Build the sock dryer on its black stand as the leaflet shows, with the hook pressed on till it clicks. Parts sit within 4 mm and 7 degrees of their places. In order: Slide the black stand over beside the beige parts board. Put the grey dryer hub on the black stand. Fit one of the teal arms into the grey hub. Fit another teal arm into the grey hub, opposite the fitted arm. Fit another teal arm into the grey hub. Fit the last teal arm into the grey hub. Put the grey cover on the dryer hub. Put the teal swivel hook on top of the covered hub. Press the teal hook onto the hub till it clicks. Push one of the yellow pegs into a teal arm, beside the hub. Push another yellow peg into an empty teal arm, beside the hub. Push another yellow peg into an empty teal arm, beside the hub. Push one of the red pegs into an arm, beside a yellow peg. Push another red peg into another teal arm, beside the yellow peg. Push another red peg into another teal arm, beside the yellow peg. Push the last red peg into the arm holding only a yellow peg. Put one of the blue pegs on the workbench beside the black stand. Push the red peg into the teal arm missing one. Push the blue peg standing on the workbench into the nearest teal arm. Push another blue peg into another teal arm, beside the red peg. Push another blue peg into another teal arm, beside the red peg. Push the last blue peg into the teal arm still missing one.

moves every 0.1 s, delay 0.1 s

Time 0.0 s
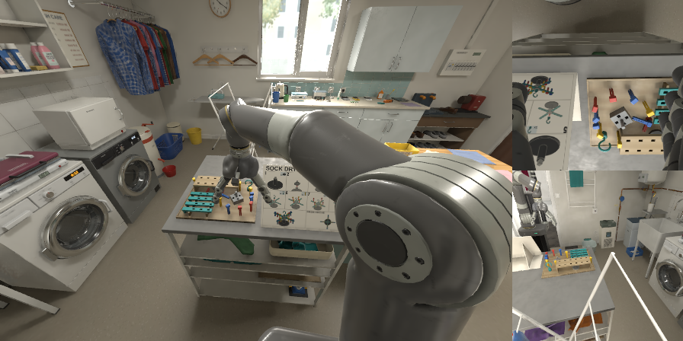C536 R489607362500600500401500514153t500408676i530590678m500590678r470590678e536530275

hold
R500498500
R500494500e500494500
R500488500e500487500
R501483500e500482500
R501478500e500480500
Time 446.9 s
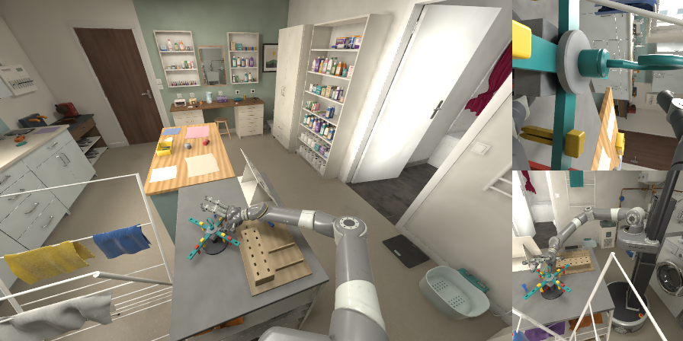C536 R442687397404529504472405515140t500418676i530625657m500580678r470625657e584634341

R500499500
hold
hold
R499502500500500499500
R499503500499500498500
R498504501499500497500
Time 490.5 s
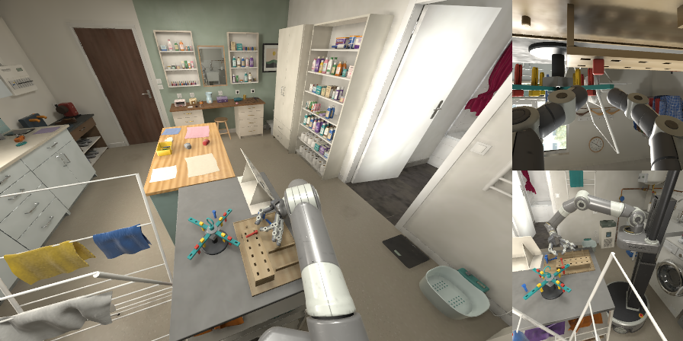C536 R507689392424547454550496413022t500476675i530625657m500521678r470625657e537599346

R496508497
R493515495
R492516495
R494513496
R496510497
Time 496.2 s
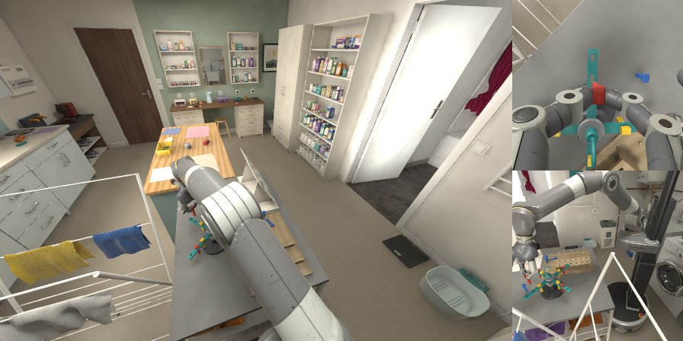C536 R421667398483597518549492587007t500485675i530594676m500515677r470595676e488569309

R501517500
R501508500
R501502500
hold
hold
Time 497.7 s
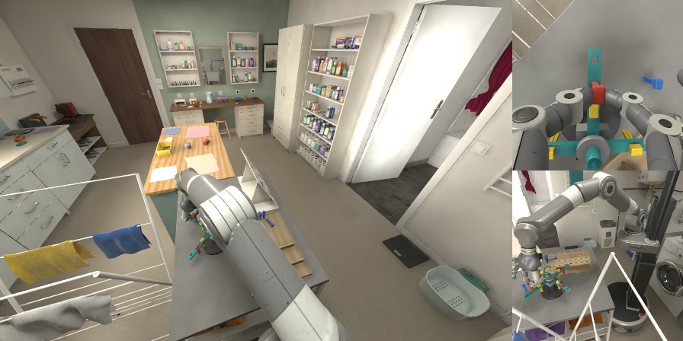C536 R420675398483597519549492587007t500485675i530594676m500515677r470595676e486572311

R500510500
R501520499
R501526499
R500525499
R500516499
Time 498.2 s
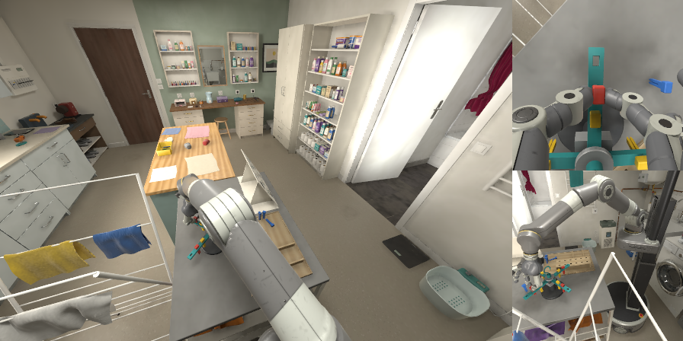C536 R420686398483597518549492587007t500485675i530594676m500515677r470595676e485576313

Rt500521490m500464480
Rt500507497m500487495
Rt500499500m500501500
Rt500498500m500502500
Rt500497500m500503500
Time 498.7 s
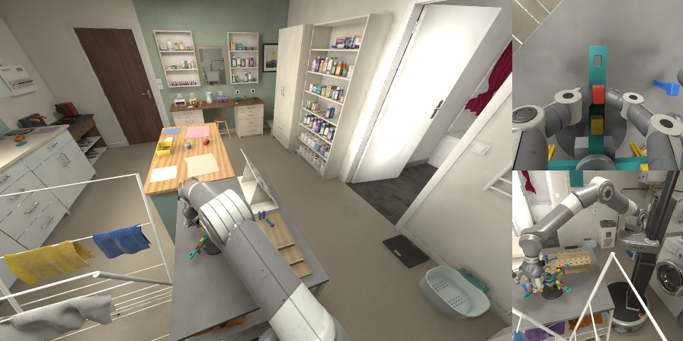C536 R420687398483597519549492587012t500483675i530594676m500517678r470595676e485577313

Rt500496500m500503500
Rt500494500i500513493m500505500r500514493
Ri500517491r500520489
Ri500521488r500519488
Rt500498500i500514491r500515489
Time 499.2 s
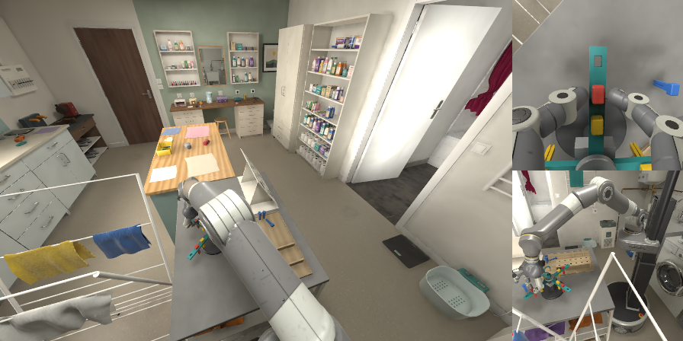C536 R420687398483597519549492587023t500476675i530611667m500522678r470613666e485577313

Ri500511492r500511491
Ri500508493
Ri500506495r500504497
hold
hold
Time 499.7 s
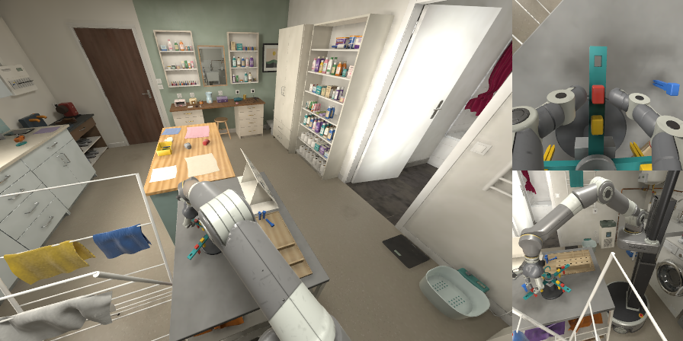C536 R420687398483597519549492587024t500475675i530624657m500523678r470625657e485577313

R501489500t500502500m500496499
R501478500t500510497i500495504m500483494r500497502
R503474504t500503499i500500501m500494498r500499500
R507478512t500512496i500495504m500483494r500498502
R514493523500499501500t500497502i500503498m500508504r500503498
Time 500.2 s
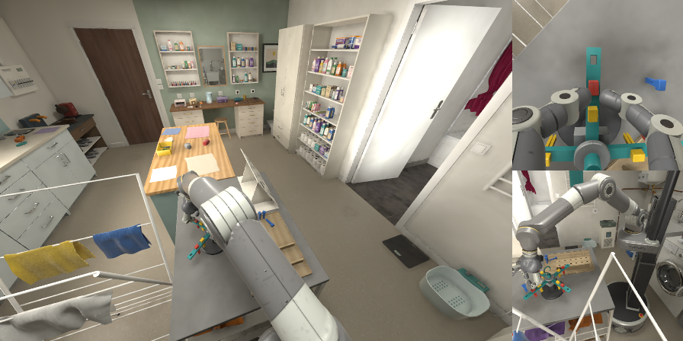C536 R422677401483597519549492587006t500482674i530622659m500511674r470623658e487573313

R520507533
R524517540
R525520543500500501500m500505501
R523520538
R518518530
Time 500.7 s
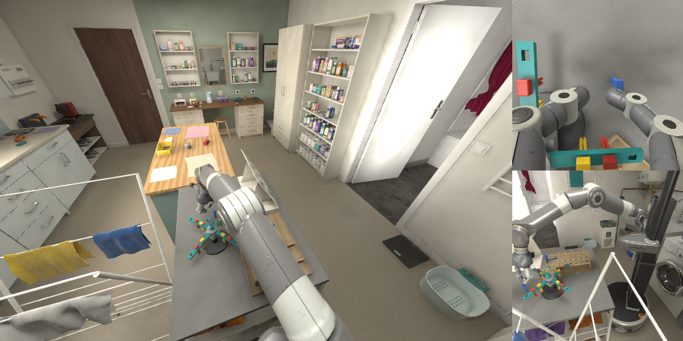C536 R434685421481597518548493587019t500478676i530625657m500520678r470624658e493587326

R510516518501500501500
R504515508
R502513502
R501510500
R500506500
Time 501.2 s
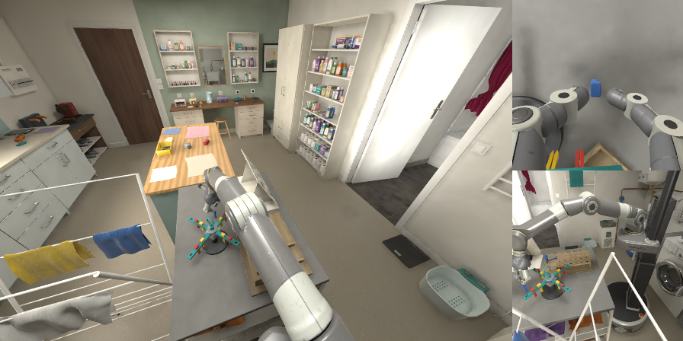C536 R437693426481596519548493587019t500478676i530625657m500520678r470624658e494594330

hold
hold
hold
hold
R501509500
R501517500
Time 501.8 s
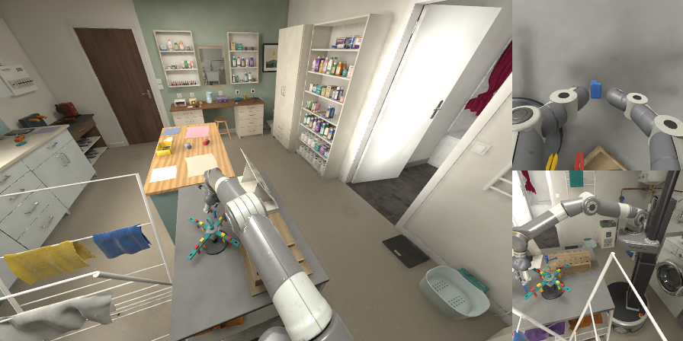C536 R437695426481596519548492587019t500478676i530625657m500520678r470624658e494595331

R500518500
R500513500
R501507499
hold
hold
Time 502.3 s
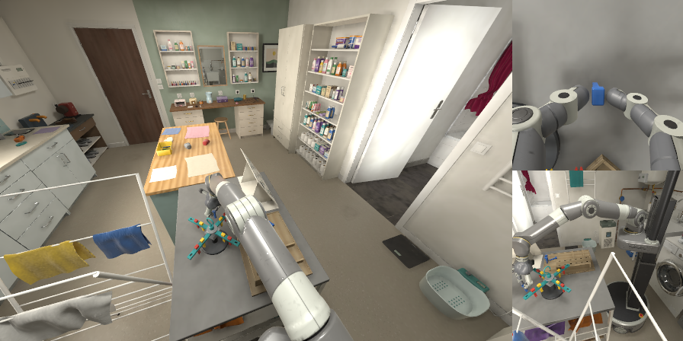C536 R437701426481596519548492587019t500478676i530625657m500520678r470624658e494598332

hold
Rt500504500m500496500
Rt500505500m500495500
Rt500505500m500495500
Rt500505500m500495500
Rt500505498i500499500m500491497
R500500500t500517492i500496503m500474487r500497502
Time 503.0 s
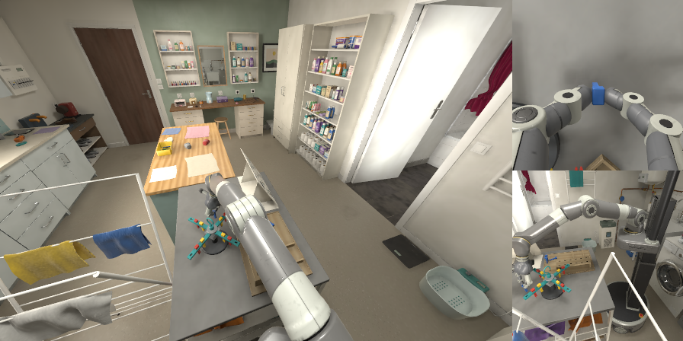C536 R437701426481596519548492587010t500483676i530624658m500516679r470624658e494598332

Rt500527485i500493506m500459475r500493506
Rt500529484i500493505m500456472r500491507
Rt500529484i500494504m500456472r500493505
R500498500i500496503r500495504
R500494500i500499501r500498501
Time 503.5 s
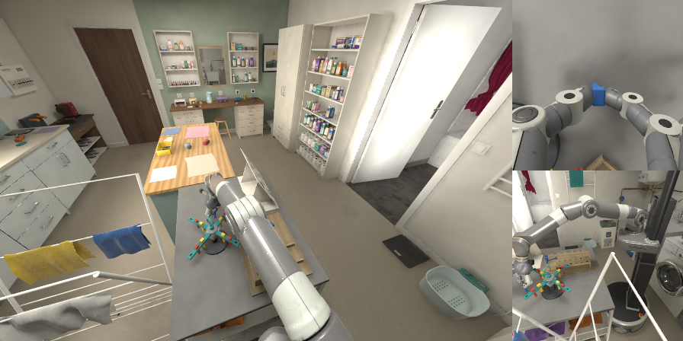C536 R437701426481596519548493587007t500485675i530608671m500515678r470608670e494598332

R499485499m500455472
R496476496
R487471487t500528485i500499500r500495503
R477468479499500499500
R471467474r500494503
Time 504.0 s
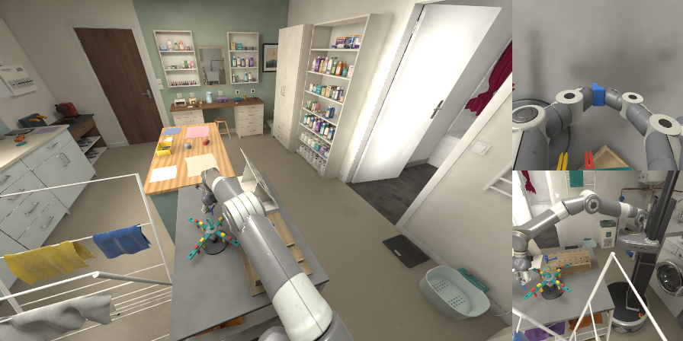C536 R431688421481596519548493587007t500485675i530607671m500515678r470605672e491589327

R470466472499500498500i500495503r500496502
R470466472i500493504r500497502
R471467473499500499500r500496502
R475473477
R481481482i500497501r500499500
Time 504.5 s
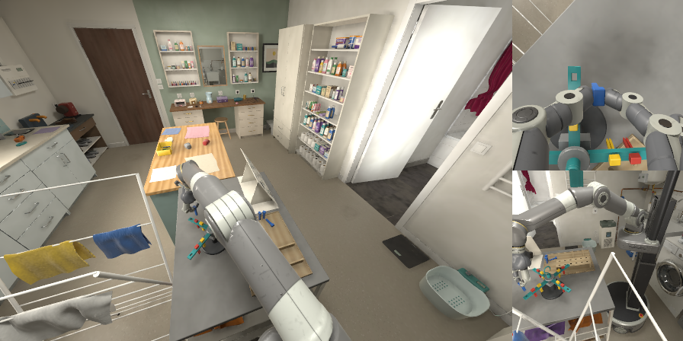C536 R415670406483597518548493587007t500485675i530601674m500515678r470598675e485581316

R488494489r500499500
R494505494i500497501r500498501
R498511497i500496501r500497501
R499510499
R500506500
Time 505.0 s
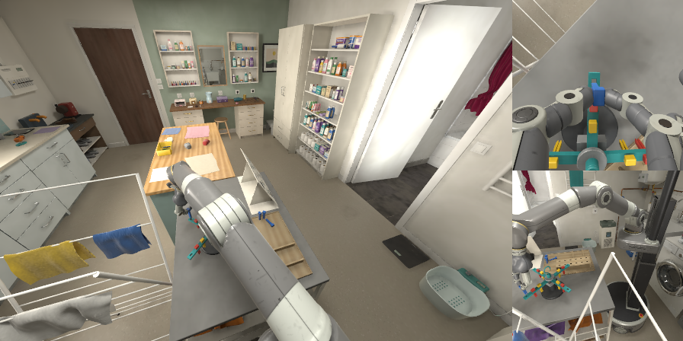C536 R412671403483597517548493587007t500485675i530595676m500515678r470595676e483581315

hold
hold
hold
R500501501500500499500
R500503502
R500505501
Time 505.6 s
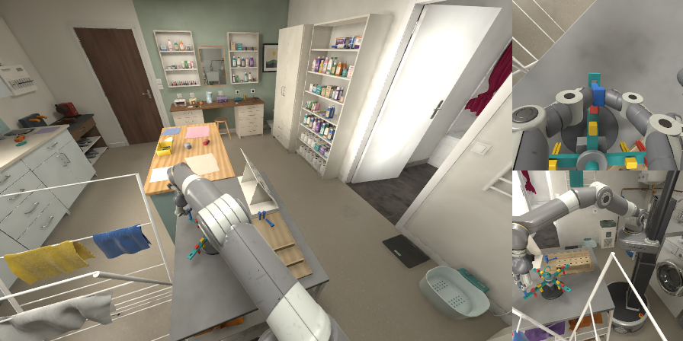C536 R412673403484597517548492587007t500485675i530594676m500515678r470595676e482583315

R501505500
R501505500
R500506500
R500505500
hold
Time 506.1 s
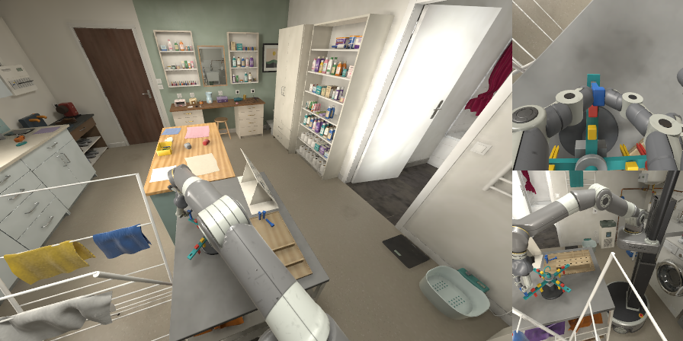C536 R412676403484597517548492587007t500485675i530594676m500515678r470595676e482584315

hold
hold
R500509499
R500520499
R500526499
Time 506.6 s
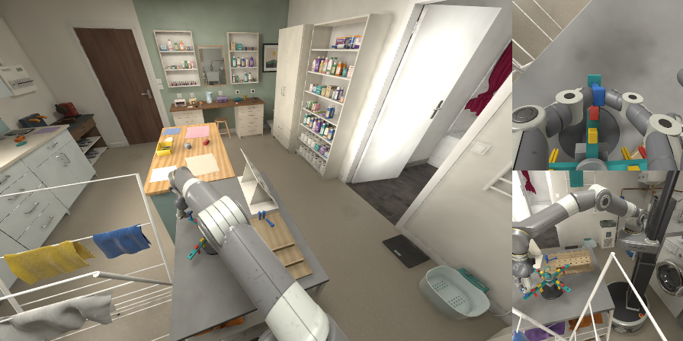C536 R412680403484597517548492587007t500485675i530594676m500515678r470595676e481585316

R501525499
R501515499
R500505499t500521490m500464480
Rt500508497m500487495
Rt500499500m500501500
Rt500498500m500502500
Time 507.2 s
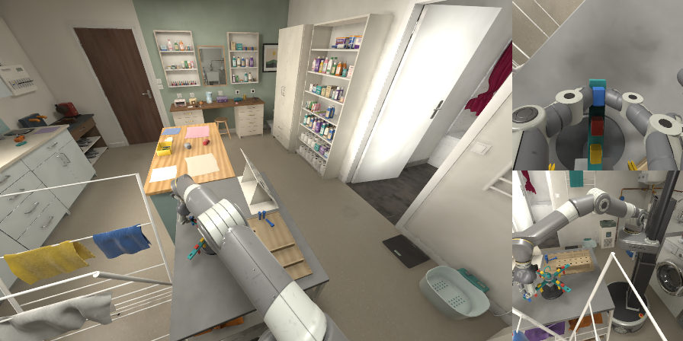C536 R412687403484597517548492587009t500484675i530594676m500516678r470595676e480588317

Rt500497500m500502500
Rt500496500m500503500
Rt500495500i500514493m500504500r500514492
Ri500520489m500503500r500517491
Rr500517490
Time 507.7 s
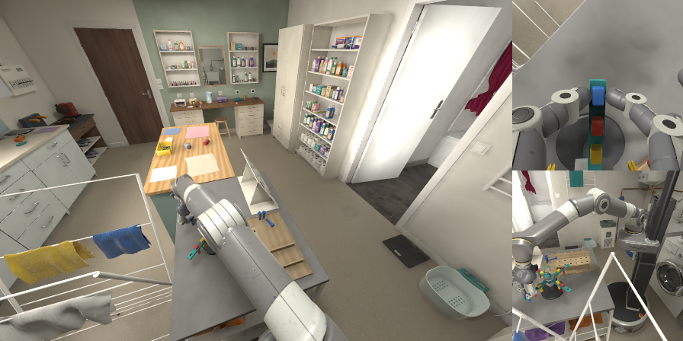C536 R412687403484597517548492587019t500479675i530602673m500521678r470602672e480588317

Ri500514490r500515490
Ri500511492r500513490
Ri500509493
Rt500499501i500506496
Rr500502498
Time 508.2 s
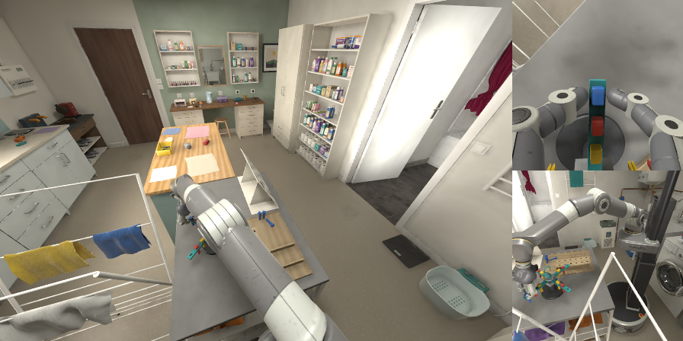C536 R412687403484597518548492587021t500477675i530622659m500521678r470623659e480588317

Rt500499500i500501499
R501498500t500498500m500502500r500501499
R501487500499498499500i500502498
R502474501499495498500t500499500
R509464502498491496500
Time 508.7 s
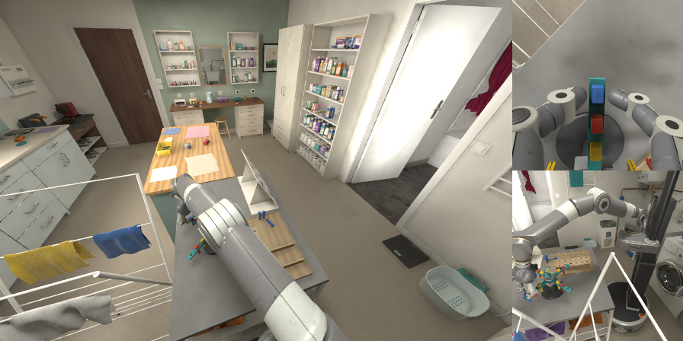C536 R412683403484597516546492589025t500475676i530622659m500523678r470624657e481586317

R519462503496488494500
R533473507496486492500
R546488510497485491500
R554501511497484490500
R558509512497483489500
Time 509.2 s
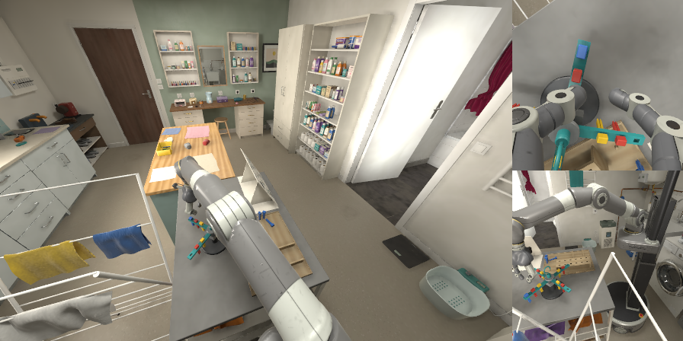C536 R429670406494599509521492597025t500475676i530623659m500523678r470624657e489581320

R560513512498483489500
R560512512499483489500
R559511511500483489500
R560512511501483489500
R559512511501483489500
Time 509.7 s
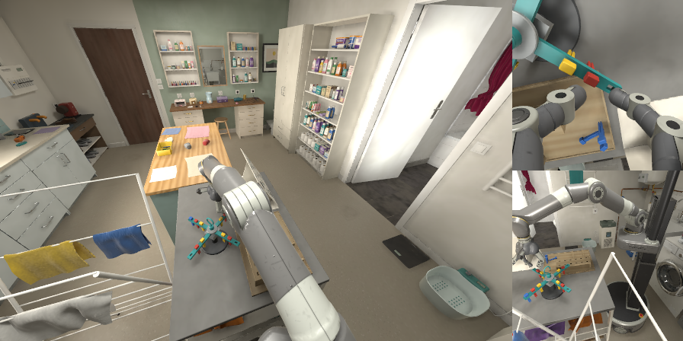C536 R462677413511599508486493599025t500475676i530623659m500523678r470624657e498576323

R559512510502483489500
R559512510503483489500
R557511510504484490500
R550510509504486492500
R541510507503488493500
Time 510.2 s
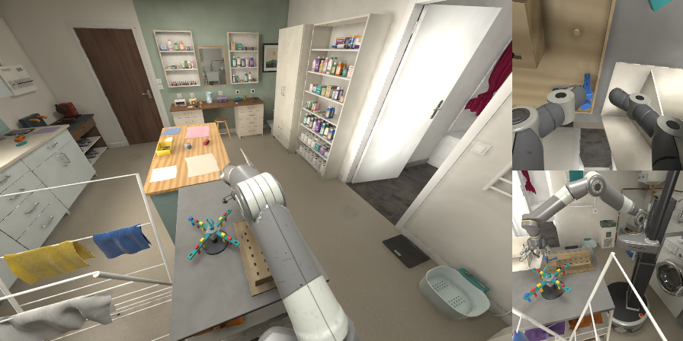C536 R497684419526594520452494588025t500475676i530623659m500523678r470624657e505570323

R526512504502493495500
R512515502501497498500
R505515502
R503511502
R502505501
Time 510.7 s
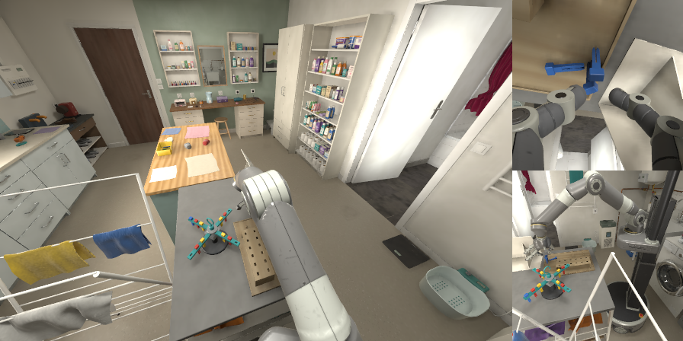C536 R505691421529593524445495584025t500475676i530623659m500523678r470624657e506571325

R500502500
R500500500
hold
hold
hold
R501509500501501500500
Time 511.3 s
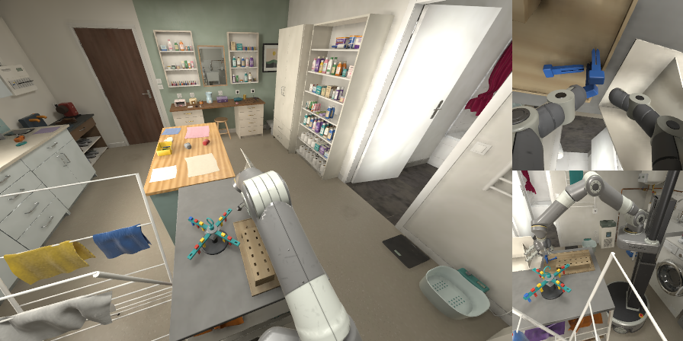C536 R506691421529593524446495584025t500475676i530623659m500523678r470624657e506572325

R502517500501502500500
R501518500501501500500
R500514500
hold
R500501500
